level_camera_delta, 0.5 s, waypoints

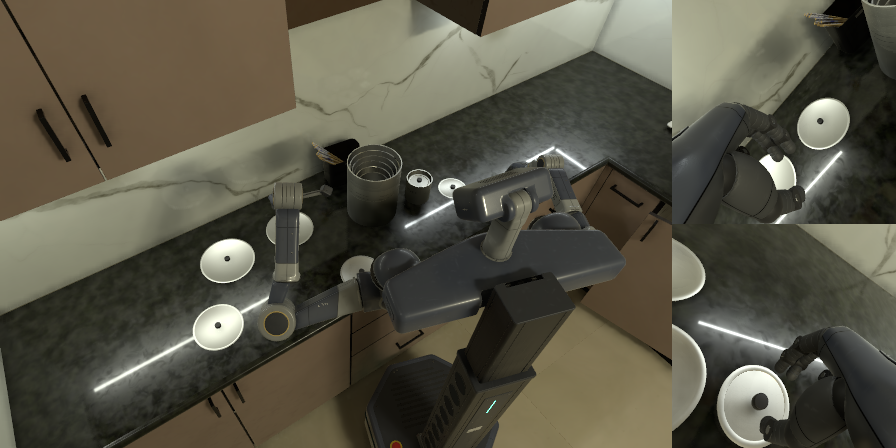R 666 1255 1241, 0 100 0, -21 0 98, 47, tips 15 16 124, 24 77 126, 6 78 125, -10 40 66, -21 39 60. L -145 982 854, 0 100 0, 26 0 -97, 33, tips 15 -22 125, 24 -71 125, 6 -71 126, -10 -40 66, -21 -39 59. Base. Camera 1321, -1 77 64, 100 2 0

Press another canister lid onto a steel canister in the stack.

R500521500500500500489t500505500i500493500m500495500r500500500l500500500 L500501500500500500501t500500500i500499500m500499500r500500500l500500500 B500500500
